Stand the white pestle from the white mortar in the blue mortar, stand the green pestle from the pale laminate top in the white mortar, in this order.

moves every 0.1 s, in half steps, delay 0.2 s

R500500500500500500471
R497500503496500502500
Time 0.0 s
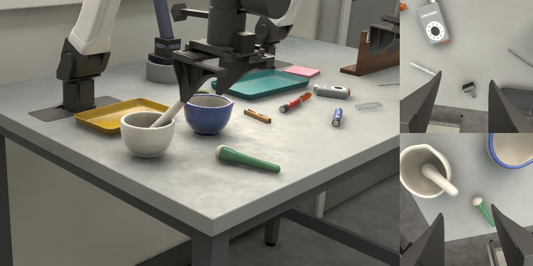C520 R504571484498600503568499573075 L608573590498600501570501572075

R496502507487502502500
R489502514470504505500
R485500522455504507500
R482498527442504508500
R480498530435506510500
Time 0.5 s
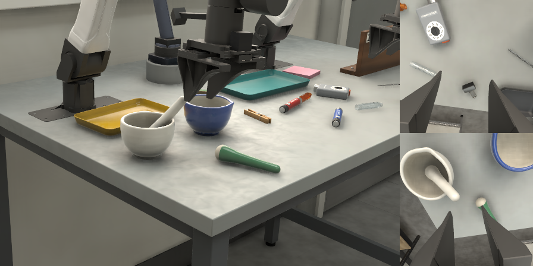C520 R503572485496600495569507572046 L608573590498600501570501572075

R478498529435506510500
R479494527434506509500
R481492526432506507500
R484492529432504507500
R484498523436504506500
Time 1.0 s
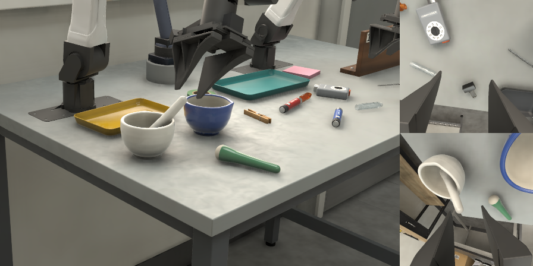C520 R499571492487581443569549553046 L608573590498600501570501572075

R488504513441502504500
R489508500455502504500
R491512492472500504500
R496510490487500502500
R497508494494500500500
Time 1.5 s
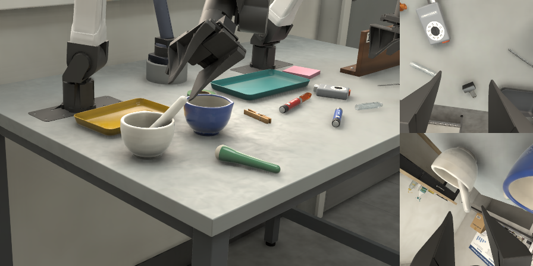C520 R495572496482547414568569524046 L608573590498600501570501572075

hold
hold
R498502496
R497506489
R495510482499500501500
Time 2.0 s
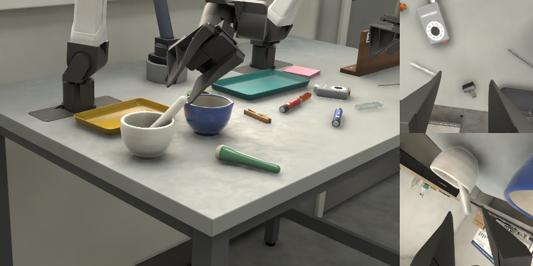C520 R495573495483544412568570522046 L608573590498600501570501572075

R492516468
R493518458
R493518458
R495514465
R497510477
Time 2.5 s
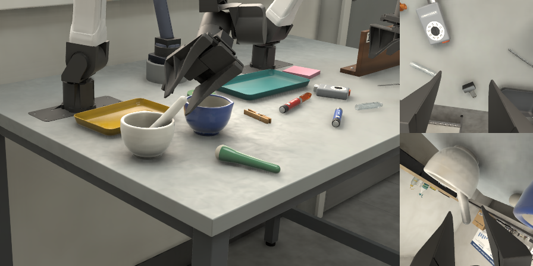C520 R494576488482544412567571522046 L608573590498600501570501572075

R498506487
R498502493
hold
hold
hold
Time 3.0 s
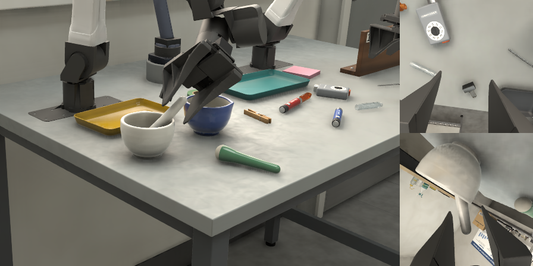C520 R494578484482543412567571521046 L608573590498600501570501572075

R500502500500500500460
R500502500500500500460
R497502497501502499460
R497502500501502499481
R503504503
hold
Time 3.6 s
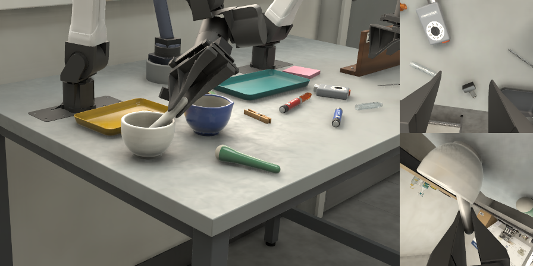C520 R493578484481543412567571521015 L608573590498600501570501572075

R501498501
R503488503
R503466500504498498500
R503438497510496498500
R513418507516492498500
R529416522524490501500
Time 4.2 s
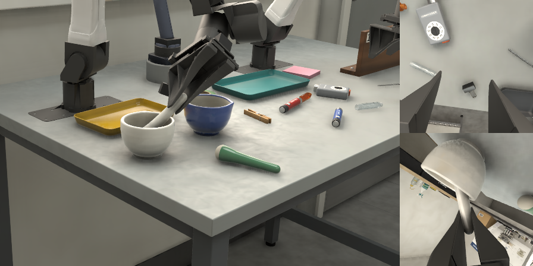C520 R493575484482545413567571523015 L608573590498600501570501572075

R544432544531488502500
R557452565534484502500
R568472579535482501500
R576484583535482501500
R574492579531484499500
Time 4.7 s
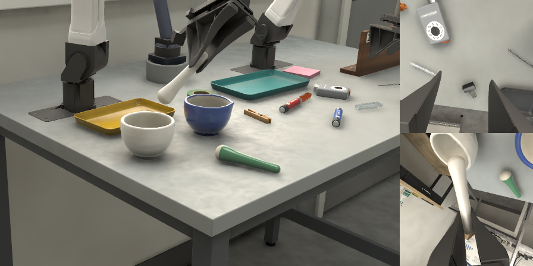C520 R502561492490562422564564542015 L608573590498600501570501572075

R567500572527486501500
R551508557520490500500
R529516536511494500500
R513516518506496500500
hold
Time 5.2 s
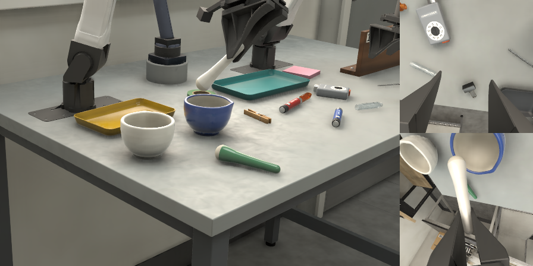C520 R518561510499580440558549565015 L608573590498600501570501572075

hold
hold
R499512501497498500500
R499526501497498497500
R497540500496498496500
R499546499
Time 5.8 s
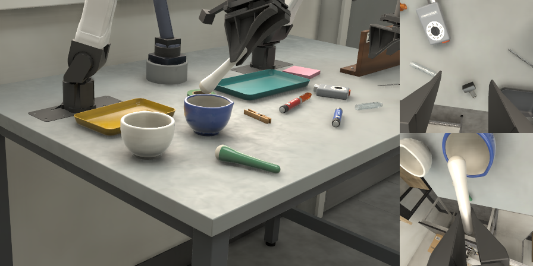C520 R519563512500581441558548566015 L607573590498600501570501572075

R500546500496498496500
R500542500
R499534501497498497500
R497526500
R499516499
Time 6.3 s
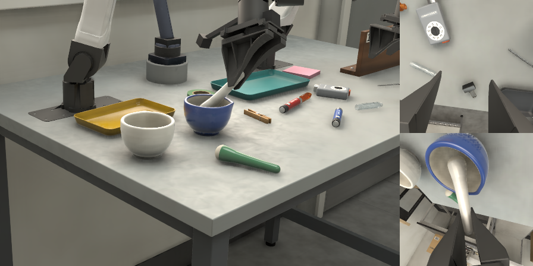C520 R519574512502580440558548566015 L608573590498600501570501572075

R499508499
R500506500
hold
hold
R499504499499500499531
hold
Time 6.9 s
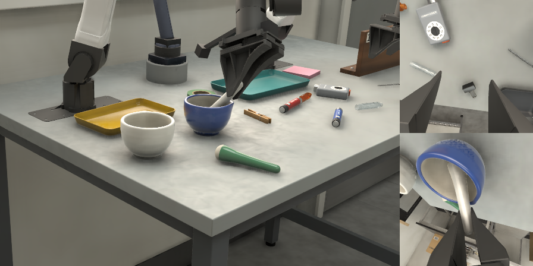C520 R519578512503580440558548566015 L608573590498600501570501572075

hold
hold
R501502501
R502494504
R502480510500500500500
R503454514504500501500
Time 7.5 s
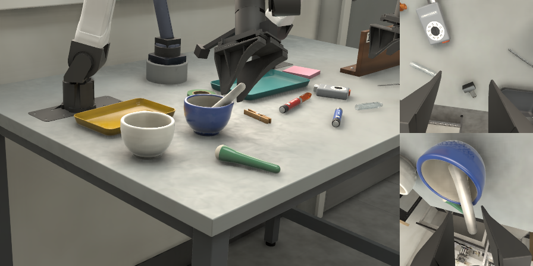C520 R519578512503580440558547566046 L608573590498600501570501572075

R507436510510498501500
R512446476524492504500
R517468442536488506500
R519494408541488506500
R523512395540486505500
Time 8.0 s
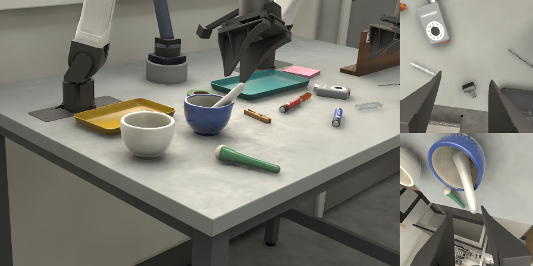C520 R520569513503584446556543571046 L608573590498600501570501572075

R523524392537486505500
R523530389535486503500
R520536392535488503500
R513544402534488502500
R508560428531488502500
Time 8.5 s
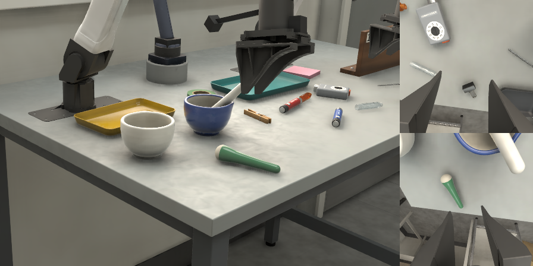C520 R525571492504596472547523585046 L608573590498600501570501572075

R505570455527490501500
R501564476518494501500
R501544490
R501522496
hold
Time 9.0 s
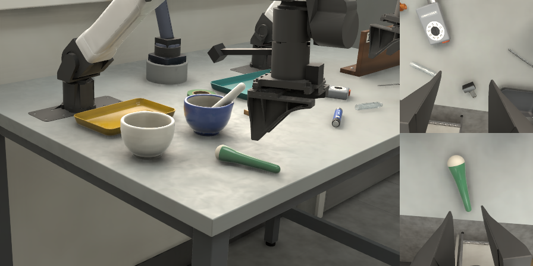C520 R529583475504600496538502592046 L608573590498600501570501572075

R500508500
hold
R497508497
R499516499
R501526501504498501500
R501540501
R501548501501498501500
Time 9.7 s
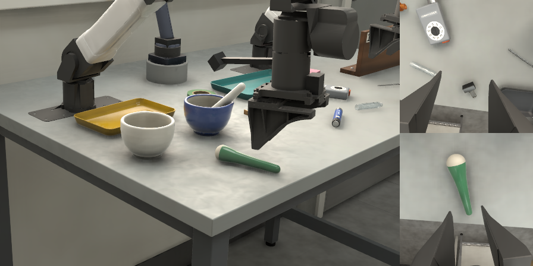C520 R529587474505600498538500593046 L608573590498600501570501572075

R499548501
R497542500
R499530499
R500520497
R501512501
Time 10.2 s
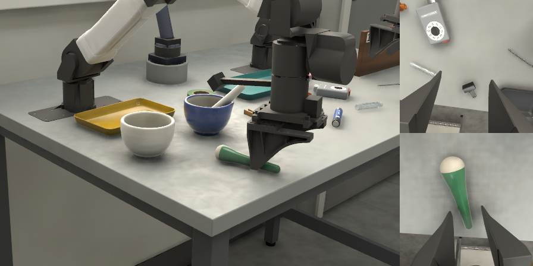C520 R530596475504600499537499593046 L608573590498600501570501572075

hold
hold
R499512499501498501460
R500512500501498501460
R503512503501498501468
hold
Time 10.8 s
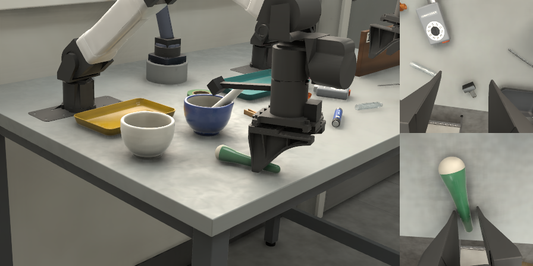C520 R529597474504600499537499593032 L608573590498600501570501572075

hold
R500512500
R499506501500500500500
R499494504
R499468501498502496500
R503434500494502489500
R498400496485502478500
R487380493479504467500
R464384494474506458500
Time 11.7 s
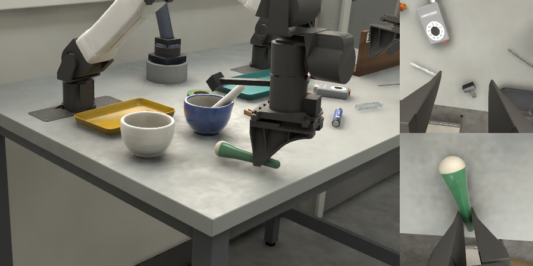C520 R529593474506600498537499593015 L608573590498600501570501572075

R442404497471508453500
R422430506472506451500
R413448513473506453500
R410460516473504453500
R407464519475504451500
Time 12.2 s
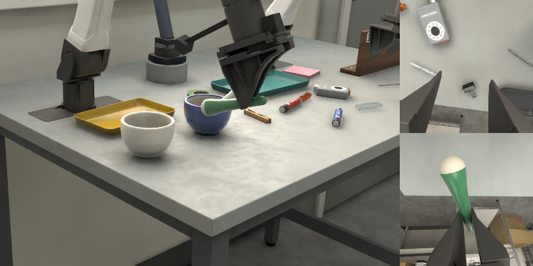C520 R520569473538589477543505590015 L608573590498600501570501572075

R410470519476504452500
R418480519478502457500
R438494516482500466500
R459508511488500478500
R482510505493500487500
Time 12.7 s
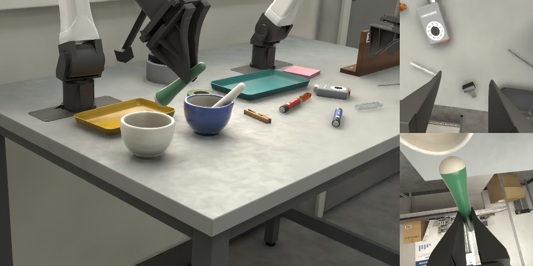C520 R499562476566563459549505587015 L608573590498600501570501572075

hold
R500494497
hold
hold
R501506496
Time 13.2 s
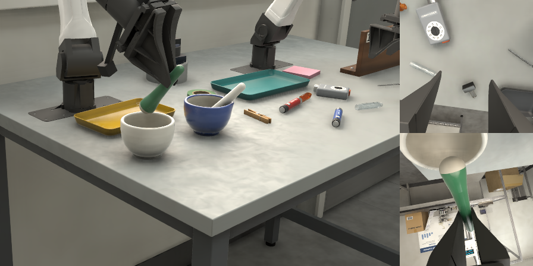C520 R493564478571555456550504587015 L608573590498600501570501572075

R500524497493500496500
R500542497493500493500
R500550497
R500546497
R503538497
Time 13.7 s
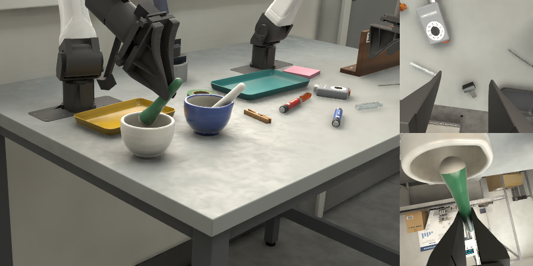C520 R493571478572553455550504586015 L608573590498600501570501572075

R503526497
R501516496
hold
hold
hold
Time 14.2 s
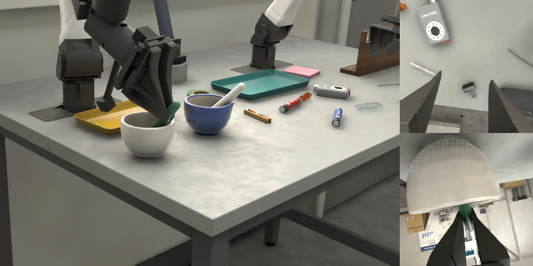C520 R493579479572552455550505586015 L608573590498600501570501572075

R501498499499500499540
R501498499499500499540
R500498497499500499540
R500498497499500499520
hold
hold
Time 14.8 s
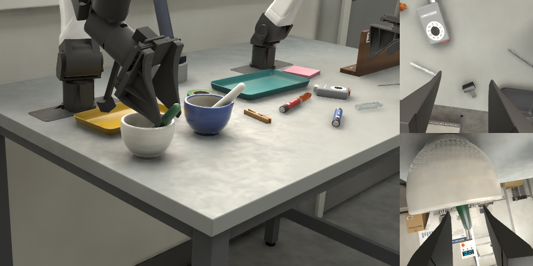C520 R493579479573552455550505586057 L608573590498600501570501572075

hold
R494492503
R485480507
R468458519499500499500
R458434526
R462414522
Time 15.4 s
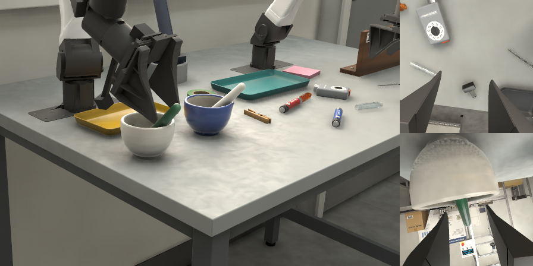C520 R491578480573552455550505586060 L608573590498600501570501572075

R471408516
R483428512
R492452509
R497474506
R499486501
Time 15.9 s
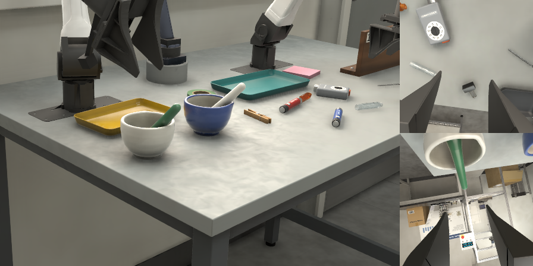C520 R484560484573551454550506586060 L608573590498600501570501572075

hold
hold
hold
hold
hold
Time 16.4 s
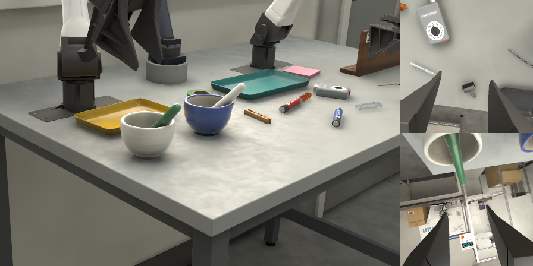C520 R484558484573551455550505586060 L608573590498600501570501572075

hold
hold
hold
hold
hold
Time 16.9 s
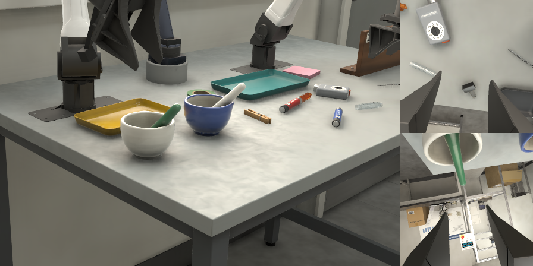C520 R484558484573551455550505586060 L608573590498600501570501572075

done
